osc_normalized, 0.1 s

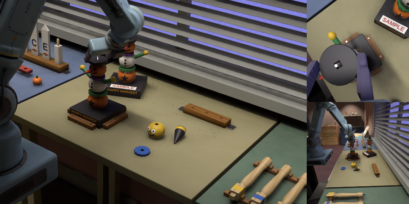R 508 1 204, 25 59 -77, 92 -40 0, 60. Camera -616 -949 817, 73 50 -46, 58 -81 5

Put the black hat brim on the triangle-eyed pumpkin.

[0.000, 0.000, 0.000, -0.001, 0.000, -0.014, -1.00]
